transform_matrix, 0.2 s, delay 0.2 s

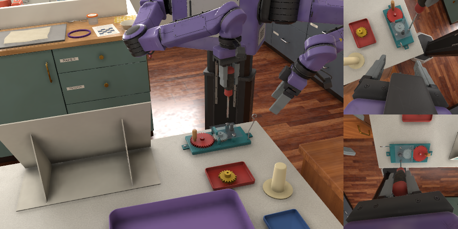R 339 132 213, 1 1 -100, 74 -67 1, 30. L 345 290 167, 6 -49 -87, -99 -12 1, 80. Base. Camera 1338 429 730, -76 -39 -52, -43 90 -6
right matrix: 0.673 0.740 0.014 0.339 0.740 -0.673 0.007 0.132 0.015 0.005 -1.000 0.213; gripper: 0.030
left matrix: 0.111 -0.992 0.056 0.345 -0.864 -0.124 -0.487 0.290 0.491 0.005 -0.871 0.167; gripper: 0.080
base: 0.000 0.000 0.000

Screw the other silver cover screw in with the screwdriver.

right matrix: 0.672 0.740 0.017 0.339 0.740 -0.672 0.000 0.134 0.012 0.012 -1.000 0.198; gripper: 0.020
